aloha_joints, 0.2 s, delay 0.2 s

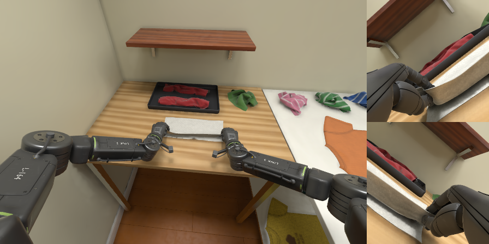R joints 56 35 -92 85 -22 -48 109, 641 -133 869, 55 9 -83, 83 -1 56, 0, tips 15 45 100, 15 51 107, 4 40 101, -11 41 102, -24 43 92. L joints 68 34 -110 84 -20 -50 123, 646 145 871, 56 -9 -83, -83 0 -56, 0, tips 12 -45 100, 23 -42 104, 3 -48 105, -11 -41 102, -23 -42 92. Torso joints 780. Base. Head 6 45. Camera 136 8 1453, 71 7 -70, 10 -100 0
[1.191, 0.600, -1.927, 1.462, -0.357, -0.867, 2.142, 0.00, 0.012, -0.045, 0.100, 0.023, -0.042, 0.104, 0.003, -0.048, 0.105, -0.011, -0.041, 0.102, -0.023, -0.042, 0.092, 0.973, 0.613, -1.601, 1.476, -0.389, -0.842, 1.903, 0.00, 0.015, 0.045, 0.100, 0.015, 0.051, 0.107, 0.004, 0.040, 0.101, -0.011, 0.041, 0.102, -0.024, 0.043, 0.092, 0.780, 0.000, 0.000, 0.000, 0.098, 0.779]

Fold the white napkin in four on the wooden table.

[1.211, 0.603, -1.932, 1.476, -0.302, -0.857, 2.104, 0.03, 0.013, -0.031, 0.104, 0.019, -0.047, 0.106, 0.003, -0.048, 0.106, -0.011, -0.048, 0.102, -0.024, -0.049, 0.092, 0.990, 0.617, -1.607, 1.490, -0.337, -0.844, 1.867, 0.04, 0.012, 0.030, 0.105, 0.017, 0.048, 0.105, 0.003, 0.049, 0.105, -0.011, 0.048, 0.102, -0.024, 0.049, 0.092, 0.780, 0.000, 0.000, 0.000, 0.097, 0.781]
